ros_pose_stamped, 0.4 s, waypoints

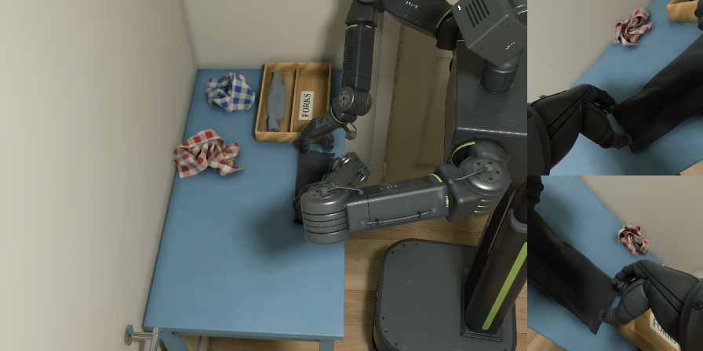R 439 -110 829, -2 0 -100, 99 11 -2, 48, tips 12 9 104, 18 69 105, 3 70 105, -11 70 102, -24 72 92. L 422 90 830, -2 0 -100, -99 -11 2, 47, tips 12 -10 105, 18 -70 105, 3 -69 105, -11 -69 102, -23 -70 92. Base. Camera 271 971 2154, 18 -58 -79, -98 -20 -8
right_pose: {position: {x: 0.4393, y: -0.1096, z: 0.8292}, orientation: {x: -0.665, y: -0.746, z: 0.007, w: 0.008}}
right_gripper: {position: 0.0476}
right_thumb: {thumb_x: 0.0123, thumb_y: 0.0094, thumb_z: 0.1045}
right_index: {index_x: 0.0180, index_y: 0.0694, index_z: 0.1054}
right_middle: {middle_x: 0.0032, middle_y: 0.0697, middle_z: 0.1051}
right_ring: {ring_x: -0.0108, ring_y: 0.0698, ring_z: 0.1025}
right_little: {little_x: -0.0236, little_y: 0.0716, little_z: 0.0921}
left_pose: {position: {x: 0.4222, y: 0.0899, z: 0.8304}, orientation: {x: 0.746, y: -0.666, z: -0.006, w: 0.008}}
left_gripper: {position: 0.0469}
left_thumb: {thumb_x: 0.0125, thumb_y: -0.0097, thumb_z: 0.1047}
left_index: {index_x: 0.0179, index_y: -0.0695, index_z: 0.1054}
left_middle: {middle_x: 0.0032, middle_y: -0.0689, middle_z: 0.1051}
left_ring: {ring_x: -0.0109, ring_y: -0.0693, ring_z: 0.1022}
left_little: {little_x: -0.0229, little_y: -0.0705, little_z: 0.0922}
base: {forward: 0.0000, left: 0.0000, turn_left: 0.000}

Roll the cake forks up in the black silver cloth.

right_pose: {position: {x: 0.4773, y: -0.1056, z: 0.8271}, orientation: {x: -0.665, y: -0.747, z: -0.001, w: 0.002}}
right_gripper: {position: 0.0603}
right_thumb: {thumb_x: 0.0123, thumb_y: 0.0029, thumb_z: 0.1045}
right_index: {index_x: 0.0180, index_y: 0.0759, index_z: 0.1054}
right_middle: {middle_x: 0.0032, middle_y: 0.0755, middle_z: 0.1051}
right_ring: {ring_x: -0.0109, ring_y: 0.0763, ring_z: 0.1025}
right_little: {little_x: -0.0231, little_y: 0.0774, little_z: 0.0909}
left_pose: {position: {x: 0.4549, y: 0.0890, z: 0.8274}, orientation: {x: 0.746, y: -0.666, z: -0.001, w: 0.001}}
left_gripper: {position: 0.0596}
left_thumb: {thumb_x: 0.0125, thumb_y: -0.0032, thumb_z: 0.1047}
left_index: {index_x: 0.0179, index_y: -0.0758, index_z: 0.1054}
left_middle: {middle_x: 0.0032, middle_y: -0.0753, middle_z: 0.1051}
left_ring: {ring_x: -0.0109, ring_y: -0.0757, ring_z: 0.1019}
left_little: {little_x: -0.0232, little_y: -0.0755, little_z: 0.0912}
